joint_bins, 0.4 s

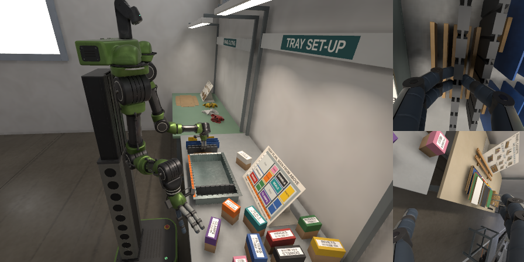R joints 56 -15 132 0 -106 1, 299 -546 1135, 42 -65 -63, 35 -53 77, 126, tips 0 -75 146, 12 74 147, -12 74 147. L joints 11 5 79 -43 -79 -94, 480 379 920, 0 4 -100, -1 100 4, 7, tips 0 11 144, 12 -13 146, -12 -13 146. Torso joints 842. Base. Camera 257 -1029 1791, 10 89 -45, 99 -10 2

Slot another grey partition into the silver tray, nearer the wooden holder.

128 128 128 128 128 128 255 128 128 128 128 128 128 128 128 128 117 125 173 131 88 107 0 128 128 128 128 128 128 128 128 128 128 128 128 128
